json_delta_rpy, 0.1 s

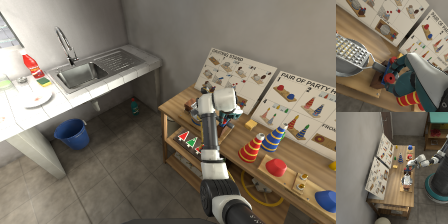R 562 -276 137, 0 1 -100, 65 -76 0, 21, tips 15 27 124, 23 63 125, 6 64 125, -10 41 58, -21 40 52. Base. Head -1 43. Camera 91 -4 657, 71 -1 -70, -1 -100 0

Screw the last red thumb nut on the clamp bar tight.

{"arm": {"rotation": {"roll": -0.1, "pitch": -0.2, "yaw": -11.4}, "grip": 0.07, "thumb": {"thumb_x": -1.5, "thumb_y": -8.0, "thumb_z": 2.6}, "index": {"index_x": 0.9, "index_y": 4.5, "index_z": 1.4}, "middle": {"middle_x": 0.0, "middle_y": 4.0, "middle_z": 1.5}}}
